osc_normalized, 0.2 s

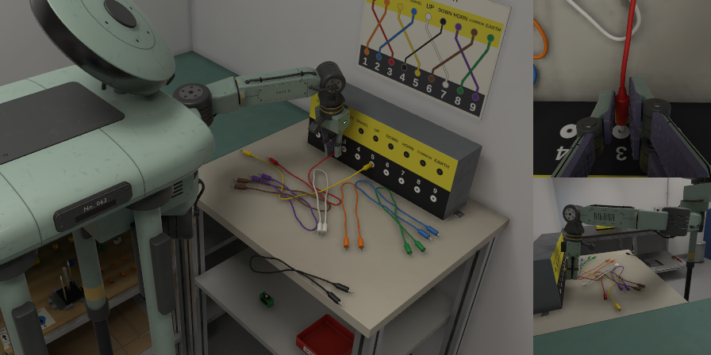R 859 86 64, 21 0 -98, 1 100 0, 12. Base. Camera -312 -833 997, 57 58 -58, 73 -68 3

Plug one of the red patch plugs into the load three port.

[0.033, 0.000, 0.000, 0.000, 0.000, 0.000, 1.00, 0.000, 0.000, 0.000]
